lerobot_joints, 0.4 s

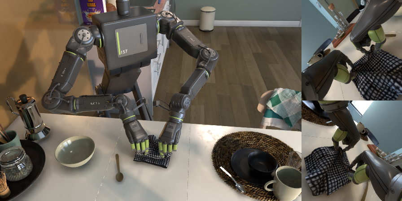R joints 41 42 -63 113 14 -69 63, 503 -151 43, 17 1 -99, 98 7 17, 6, tips 15 31 123, 16 61 125, 7 43 71, -10 41 62, -21 40 57. L joints 70 15 -91 75 -120 33 -163, 557 -79 44, 11 -14 -99, -60 78 -17, 7, tips 15 -31 124, 16 -62 125, 6 -43 70, -10 -41 63, -21 -39 57. Torso joints 384. Camera 1182 -425 814, -74 35 -58, 45 89 -4
{"right_j1.pos": 40.6, "right_j2.pos": 42.4, "right_j3.pos": -62.9, "right_j4.pos": 112.6, "right_j5.pos": 14.0, "right_j6.pos": -69.4, "right_j7.pos": 62.6, "right_grip.pos": 6, "right_thumb_x.pos": 14.8, "right_thumb_y.pos": 31.3, "right_thumb_z.pos": 123.5, "right_index_x.pos": 15.7, "right_index_y.pos": 61.5, "right_index_z.pos": 125.1, "right_middle_x.pos": 6.6, "right_middle_y.pos": 42.5, "right_middle_z.pos": 71.4, "right_ring_x.pos": -10.0, "right_ring_y.pos": 40.6, "right_ring_z.pos": 62.2, "right_little_x.pos": -21.4, "right_little_y.pos": 39.7, "right_little_z.pos": 56.8, "left_j1.pos": 69.6, "left_j2.pos": 15.0, "left_j3.pos": -91.3, "left_j4.pos": 74.8, "left_j5.pos": -120.5, "left_j6.pos": 32.7, "left_j7.pos": -162.7, "left_grip.pos": 7, "left_thumb_x.pos": 15.5, "left_thumb_y.pos": -31.1, "left_thumb_z.pos": 123.6, "left_index_x.pos": 15.8, "left_index_y.pos": -62.1, "left_index_z.pos": 125.0, "left_middle_x.pos": 6.2, "left_middle_y.pos": -43.4, "left_middle_z.pos": 70.4, "left_ring_x.pos": -9.9, "left_ring_y.pos": -40.8, "left_ring_z.pos": 62.5, "left_little_x.pos": -21.3, "left_little_y.pos": -39.2, "left_little_z.pos": 56.5, "t1.pos": 383.9}

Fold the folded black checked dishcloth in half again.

{"right_j1.pos": 40.7, "right_j2.pos": 42.3, "right_j3.pos": -62.9, "right_j4.pos": 112.6, "right_j5.pos": 14.2, "right_j6.pos": -69.6, "right_j7.pos": 62.5, "right_grip.pos": 19, "right_thumb_x.pos": 14.8, "right_thumb_y.pos": 23.3, "right_thumb_z.pos": 124.4, "right_index_x.pos": 14.7, "right_index_y.pos": 70.5, "right_index_z.pos": 125.1, "right_middle_x.pos": 6.3, "right_middle_y.pos": 43.8, "right_middle_z.pos": 74.2, "right_ring_x.pos": -10.0, "right_ring_y.pos": 40.6, "right_ring_z.pos": 64.2, "right_little_x.pos": -21.4, "right_little_y.pos": 39.7, "right_little_z.pos": 58.7, "left_j1.pos": 69.9, "left_j2.pos": 15.2, "left_j3.pos": -91.2, "left_j4.pos": 75.3, "left_j5.pos": -120.5, "left_j6.pos": 33.0, "left_j7.pos": -162.4, "left_grip.pos": 18, "left_thumb_x.pos": 15.4, "left_thumb_y.pos": -23.8, "left_thumb_z.pos": 124.1, "left_index_x.pos": 15.3, "left_index_y.pos": -69.2, "left_index_z.pos": 125.7, "left_middle_x.pos": 6.2, "left_middle_y.pos": -43.4, "left_middle_z.pos": 72.4, "left_ring_x.pos": -9.9, "left_ring_y.pos": -40.8, "left_ring_z.pos": 64.5, "left_little_x.pos": -21.3, "left_little_y.pos": -39.2, "left_little_z.pos": 58.5, "t1.pos": 383.9}
